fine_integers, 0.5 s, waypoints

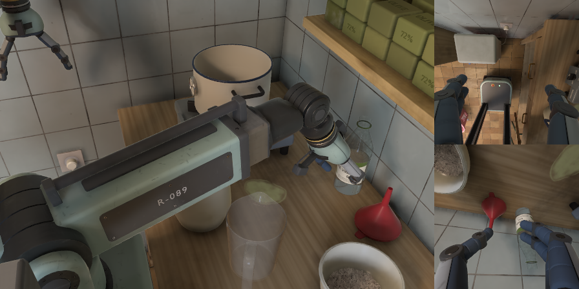R 198 -725 1002, 13 -52 -84, 95 30 -4, 45, tips 0 -31 145, 12 30 146, -12 30 146. L 648 -130 1102, 0 0 -100, 0 -100 0, 126, tips 0 75 145, 12 -74 147, -12 -74 147. Camera -333 -294 1581, 75 -22 -63, -29 -96 0
19812,-72473,100233,15600,21580,-5025,4478,0,-3144,14546,1152,3044,14643,-1151,3044,14643,64781,-12990,110200,-31402,0,-1,12610,0,7516,14543,1151,-7409,14652,-1151,-7409,14653

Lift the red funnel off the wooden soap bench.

16361,-74827,98180,16956,19900,-5511,4549,0,-3191,14555,1151,3109,14651,-1152,3109,14651,64779,-12992,110198,-31408,1,0,12610,0,7516,14544,1152,-7409,14653,-1152,-7409,14653
